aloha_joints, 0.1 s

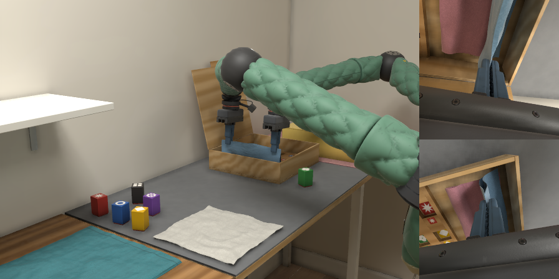R joints 113 47 -108 116 -75 78 -115, 688 -163 106, 0 10 -100, 1 100 10, 2. L joints 114 -1 -120 66 -59 79 -123, 885 -164 104, 0 10 -99, 0 99 10, 2. Torso joints 461. Base. Camera -121 1277 564, 59 -77 -25, -80 -60 -1
[1.981, -0.010, -2.088, 1.154, -1.031, 1.386, -2.153, 0.02, 1.968, 0.826, -1.877, 2.023, -1.305, 1.360, -2.000, 0.02, 0.461, 0.000, 0.000, 0.000]

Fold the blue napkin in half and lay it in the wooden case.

[1.961, -0.064, -2.103, 1.104, -1.042, 1.417, -2.148, 0.05, 1.938, 0.880, -1.872, 2.033, -1.314, 1.325, -2.041, 0.05, 0.461, 0.000, 0.000, 0.000]
